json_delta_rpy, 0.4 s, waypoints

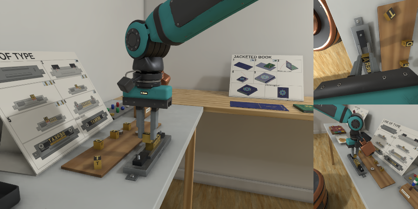R 556 -207 68, 0 0 -100, 99 10 0, 21. Camera 330 274 262, 38 -90 -22, -92 -39 1

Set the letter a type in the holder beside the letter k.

{"arm": {"position": {"x": -1.3, "y": -1.5, "z": -10.8}, "rotation": {"roll": 0.0, "pitch": 0.1, "yaw": -0.5}, "grip": 0.00}}
